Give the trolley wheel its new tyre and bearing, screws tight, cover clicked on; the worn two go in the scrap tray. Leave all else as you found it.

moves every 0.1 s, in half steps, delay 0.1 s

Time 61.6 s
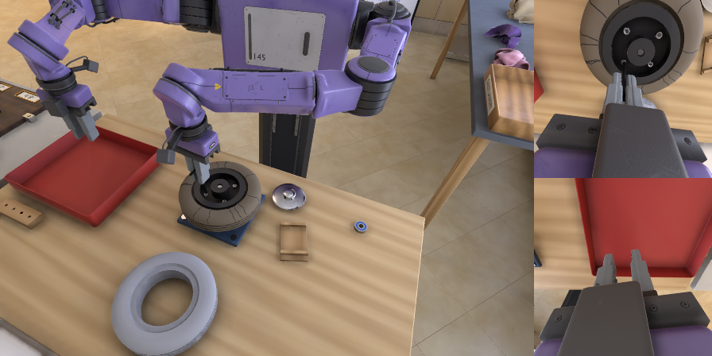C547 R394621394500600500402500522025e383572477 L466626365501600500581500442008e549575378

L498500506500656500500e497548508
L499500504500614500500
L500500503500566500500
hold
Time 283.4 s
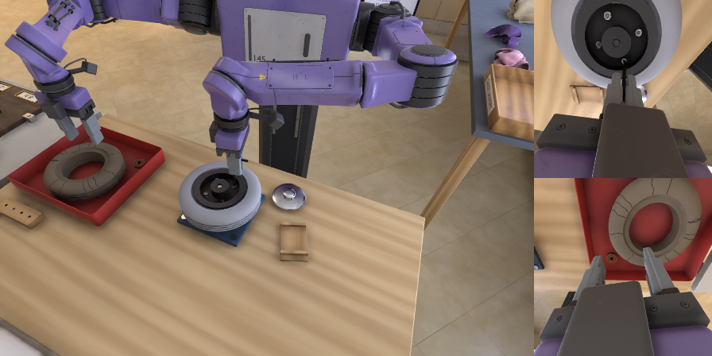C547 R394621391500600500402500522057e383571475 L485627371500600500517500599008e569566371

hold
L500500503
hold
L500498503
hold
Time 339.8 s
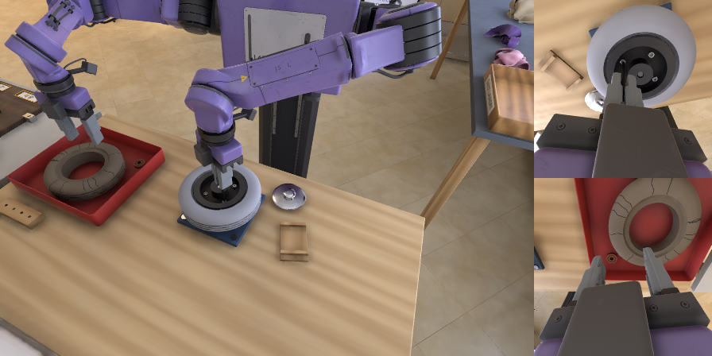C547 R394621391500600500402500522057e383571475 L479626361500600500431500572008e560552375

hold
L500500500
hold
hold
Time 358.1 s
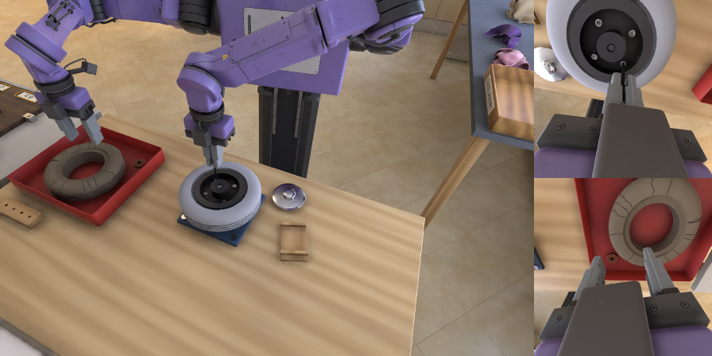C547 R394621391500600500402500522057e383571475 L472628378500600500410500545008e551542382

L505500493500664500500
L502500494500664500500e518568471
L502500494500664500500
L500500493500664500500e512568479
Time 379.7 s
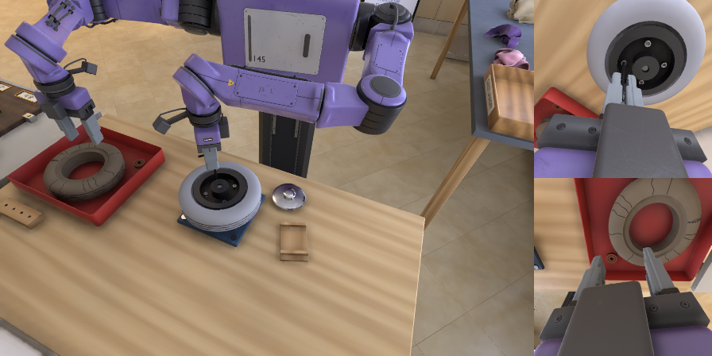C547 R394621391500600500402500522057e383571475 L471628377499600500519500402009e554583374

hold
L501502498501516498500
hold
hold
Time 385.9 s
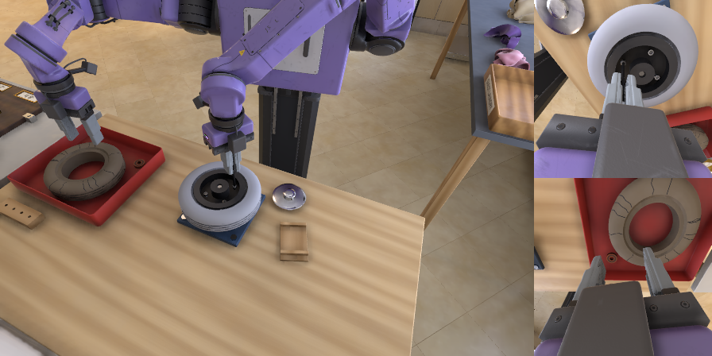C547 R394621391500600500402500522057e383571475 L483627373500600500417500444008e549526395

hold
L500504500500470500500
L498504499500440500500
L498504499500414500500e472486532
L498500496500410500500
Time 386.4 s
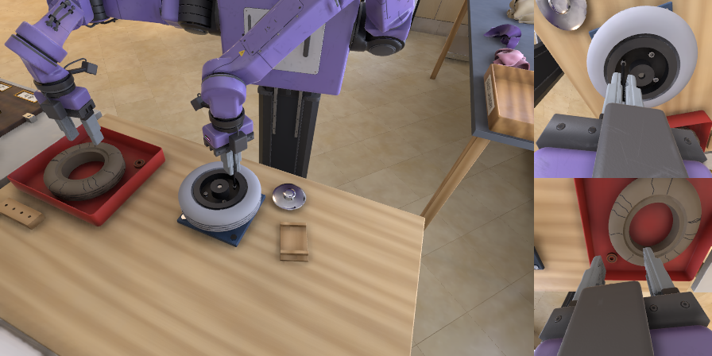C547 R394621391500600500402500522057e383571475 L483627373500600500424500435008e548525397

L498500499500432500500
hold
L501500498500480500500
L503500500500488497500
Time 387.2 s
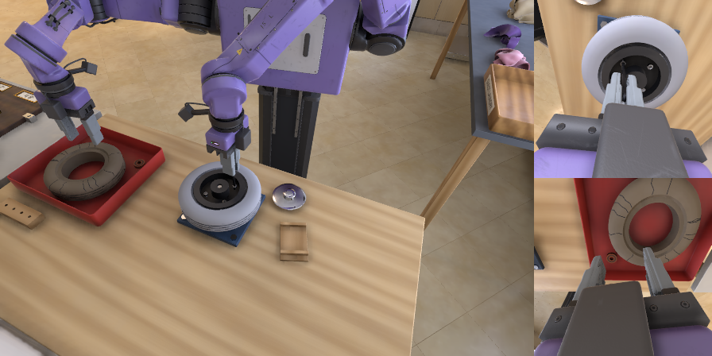C547 R393621391500600500402500522057e383571475 L482627372499600499457499410010e544523402

hold
L503500502501542498500
L504498505501588498500e531516461
L504498505501628498500
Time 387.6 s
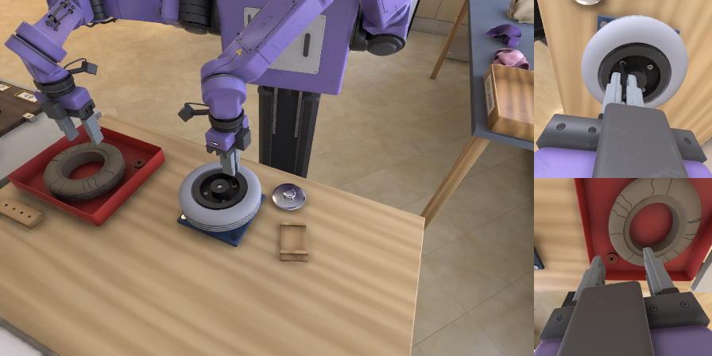C547 R394621391500600500402500522057e383571475 L482627372500600500453499412009e544523401

L505500503503646500500
L504500501502652501500e550536440
L506500502502654501500
L506500499500656503500e549546442
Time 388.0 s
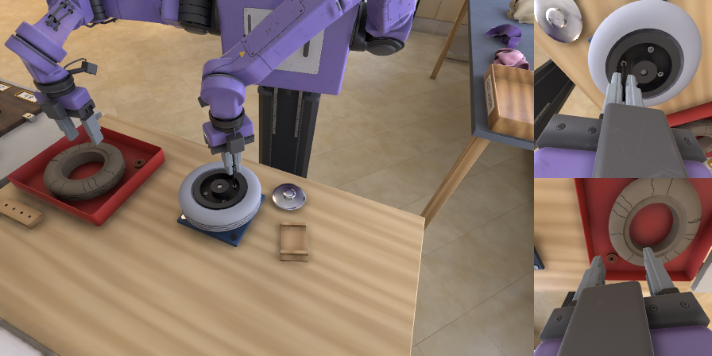C547 R394621391500600500402500522057e383571475 L483627373500600501406501465008e551527393

L506500499499656502500
L507500497499654502500e544554448
L505500496500654500500
L505500496500654500500e537562455
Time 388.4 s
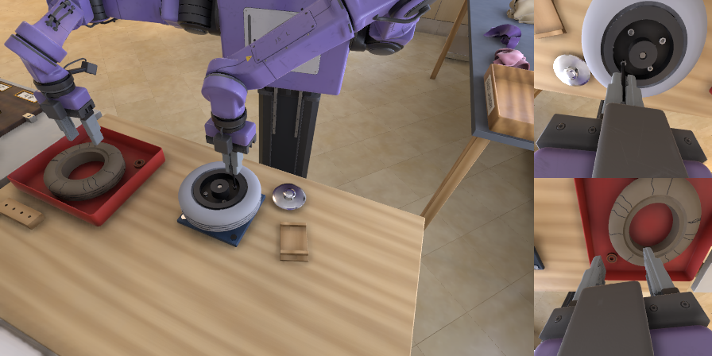C547 R394621391500600500402500522057e383571475 L484627373500600500412500547008e558534384

L503500495500654500500
L502500494500654500500e528562464
L502500494500654500500
L500500493500654500500e521564471
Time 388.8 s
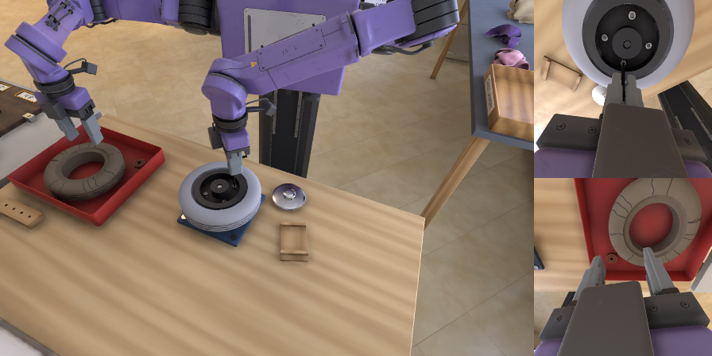C547 R394621391500600500402500522057e383571475 L484627372500600500476500597008e563544378

L499500494499656502500
L497500493500654503500e516564477
L496500495502654501500
L495500497500654500500e509562484
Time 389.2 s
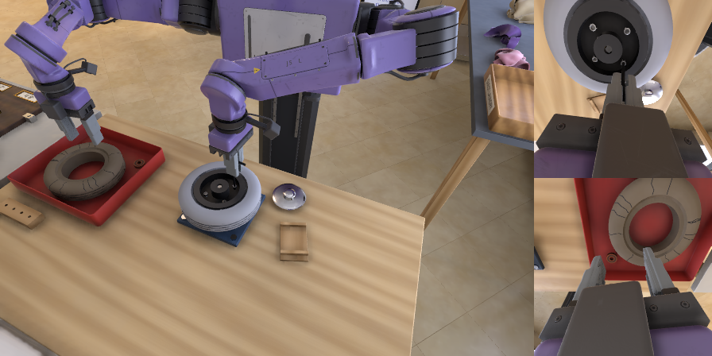C547 R394621391500600500402500522057e383571475 L484627371500600500557500582008e566553374

L494502498500654500500
L494502498499656502500e505560489
L494502501502656501500e501560491
L494502501502656501500
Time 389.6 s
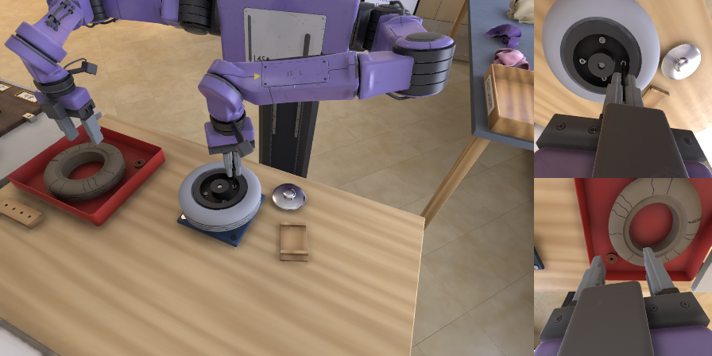C547 R394621391500600500402500522057e383571475 L484627371500600500599500513008e567562371

L496502502502654501500e501560496
L495502504500654500500
L497502505500654500500e497560500
L495500507500656500500
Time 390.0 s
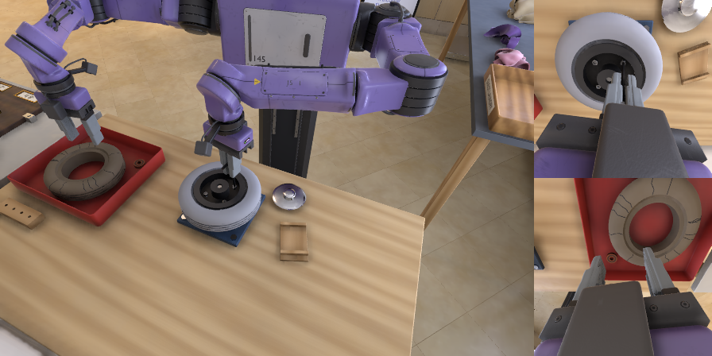C547 R394621391500600500402500522057e383571475 L483627371500600500576500434008e567571371

L498500506502648501500e498556503
L499494504502608501500
L500488503500554500500
L500486500500478500500
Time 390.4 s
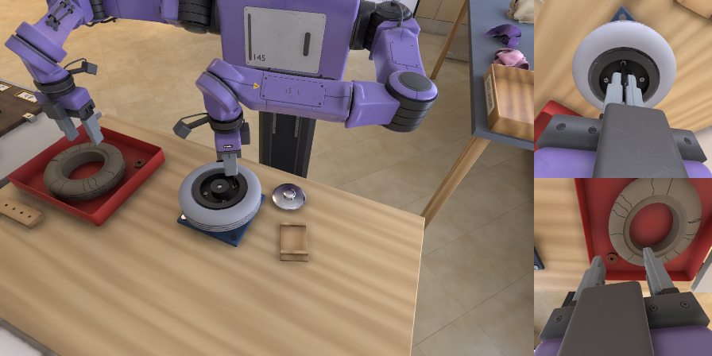C547 R394621391500600500402500522057e383570475 L482627372500600500507500400008e566580371

L501488498500412500500e502462497
L503496495500368500500e507452497
L503498495500348500500
L505498493500340500500e504442501
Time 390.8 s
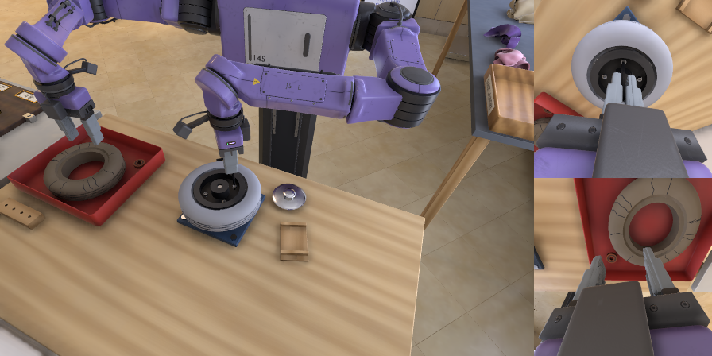C547 R394621391500600500402500522057e383571475 L482626372500600501535500406008e566576371

L505498496500338500500e508440503
L507500497500336500500
L508500499500336500500e504438508
L507500500500336500500e500440510
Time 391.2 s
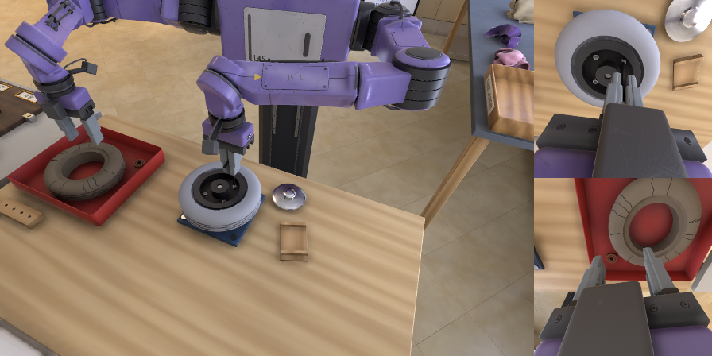C547 R394621391500600500402500522057e383571475 L483626371500600500594500466008e567566371

L507498500500336500500
L506498502500336500500e494440515
L505498503501336498500
L504500505501336498500e488440521
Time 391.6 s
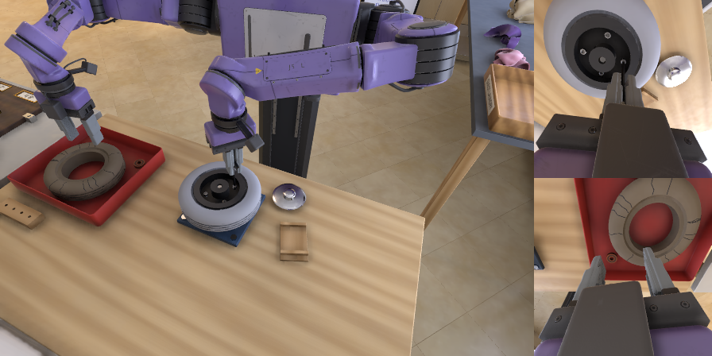C547 R394621391500600500402500522057e383571475 L484626371499600500585500552008e567556373

L503500507501336498500
L503498507500336500500e483438527
L501498506500336500500
L499498504500336500500e476438537
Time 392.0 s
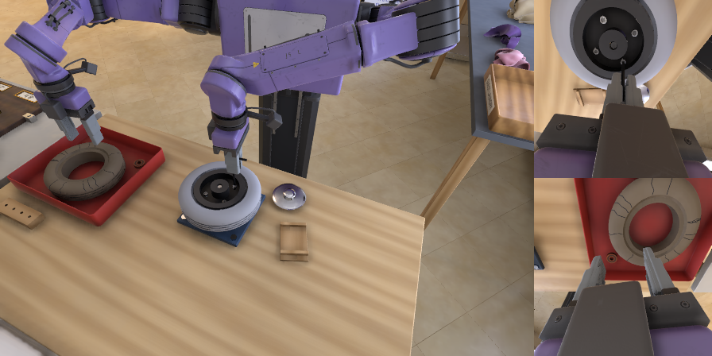C547 R394621391500600500402500522057e383571475 L484626372500600500513500599008e565546377

L498500503500336500500
L495500504500336500500e466442544
L495498504500336500500
L494498501500336500500e461448551
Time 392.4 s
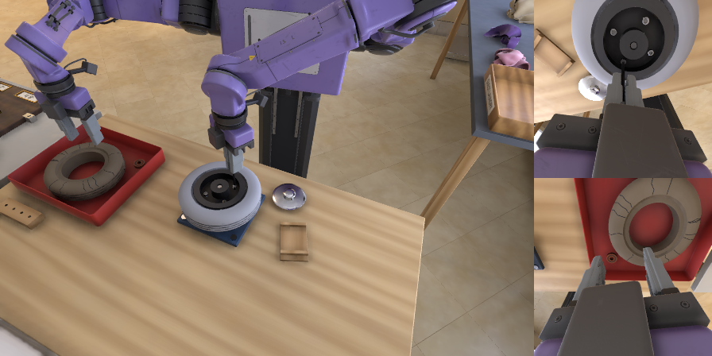C547 R394621391500600500402500522057e383571475 L484626373500600500431500572008e560536383

L496498499500336500500
L496500499500336500500e455456556
L494500498500344500500
L497498498500384500500
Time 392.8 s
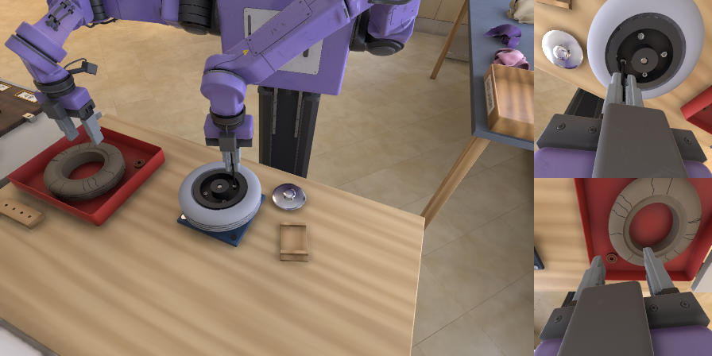C547 R394621391500600500402500522057e383571475 L483626373500600500400500492008e553528391

hold
hold
hold
L500500500
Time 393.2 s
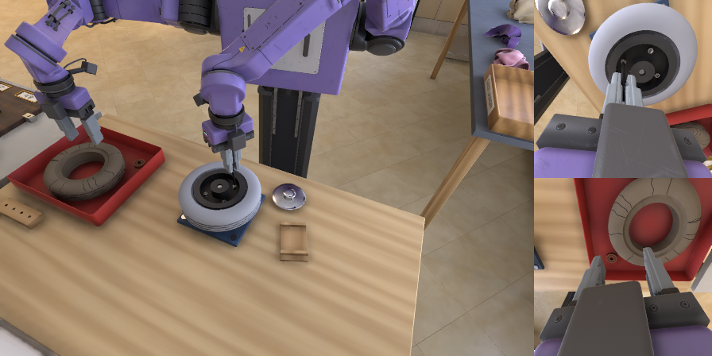C547 R393621391500600500402500522057e383571475 L483626373500600500416500445008e549524397

hold
hold
L500510500
L500516500
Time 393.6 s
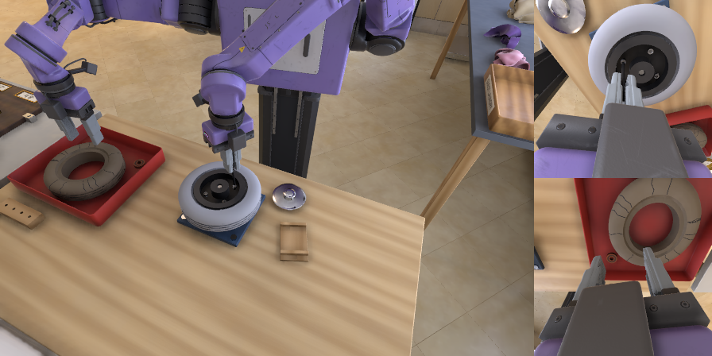C547 R394621391500600500402500522057e383571475 L483626373500600500417500444008e549524397

L502516501
hold
hold
L500502500
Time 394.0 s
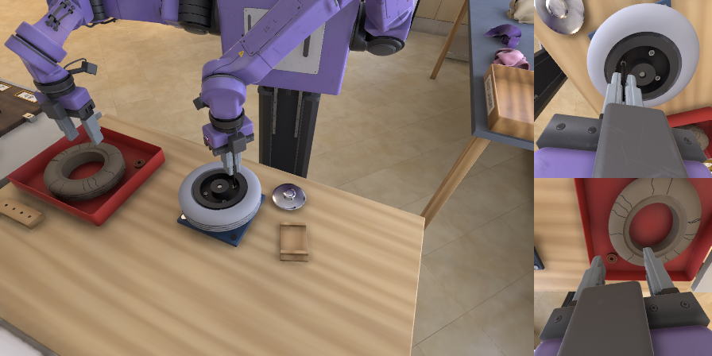C547 R394621391500600500402500522057e383571475 L483628373500600500417500444008e548525396

hold
hold
L503500500500548500500e519512477
L504500501500598500500
L507498500500638500500e547536445
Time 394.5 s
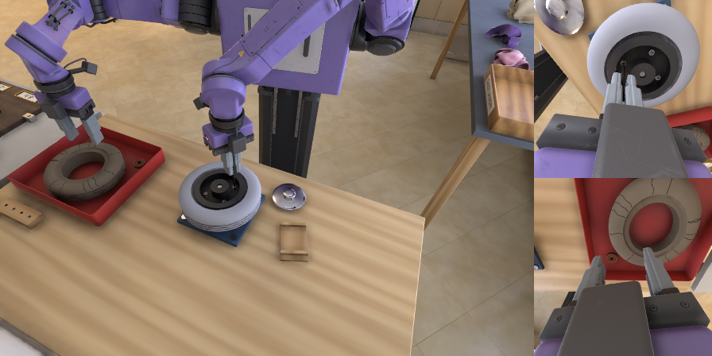C547 R394621391500600500402500522057e383571475 L483628373500600500414500448008e548526396

L507498500499656502500
L506498499499662502500e549550442
L506498499500662500500
L505500496500662500500e541560446
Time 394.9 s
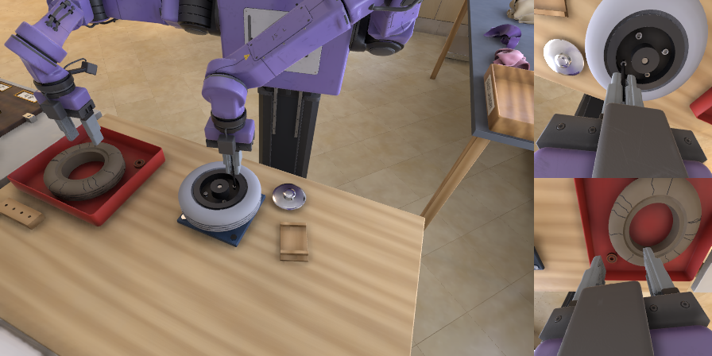C547 R394621391500600500402500522057e383571475 L484628373500600500403500524008e556531387

L503500495500662500500
L505500493500664500500e534564456
L503500492500664500500e531566461
L502500494500664500500e527568465
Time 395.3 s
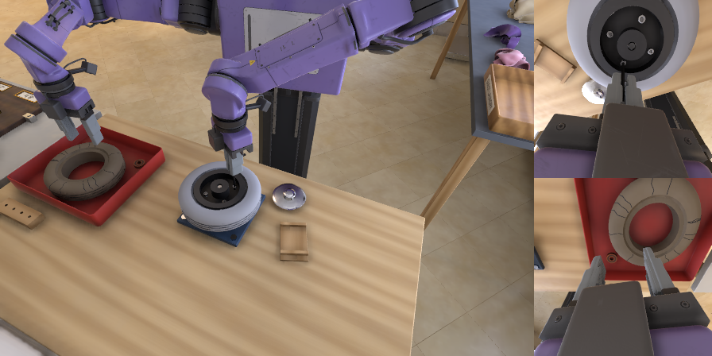C547 R394621391500600500402500522057e383571475 L484628373500600500458500591008e562540380

L500500493500664500500
L499500494499664502500e519566474
L497500493499664502500
L496500495499664502500e512566479
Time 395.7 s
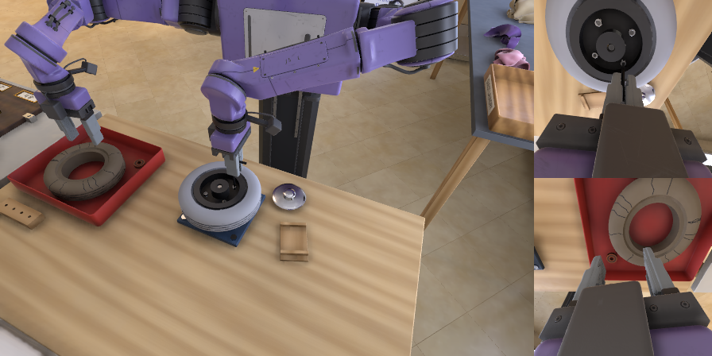C547 R393621391500600500402500522057e383571475 L484628372500600500544500590008e565551375

L495500497500664500500
L494502498500664500500e505564486
L493502500500664500500
L494502501500664500500e501566491
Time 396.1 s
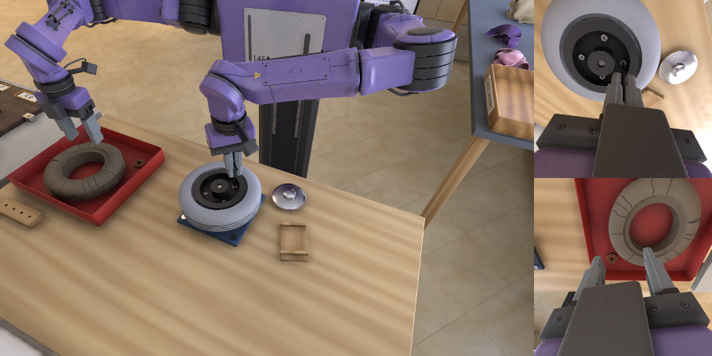C547 R394621391500600500402500522057e383571475 L484627371500600500598500522008e567560372

L493502503502664501500
L495502504502664501500e501564496
L497502505502664501500
L497502508500664500500e497562500
